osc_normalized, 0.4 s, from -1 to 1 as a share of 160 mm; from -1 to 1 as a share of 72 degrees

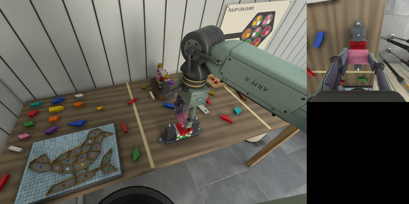R 488 -215 113, 0 0 -100, -100 0 0, 49. Base. Camera 233 -24 486, 67 -21 -71, -30 -95 0

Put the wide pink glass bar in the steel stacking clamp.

[0.000, 0.000, -0.215, 0.000, 0.000, 0.000, 0.28, 0.000, 0.000, 0.000]
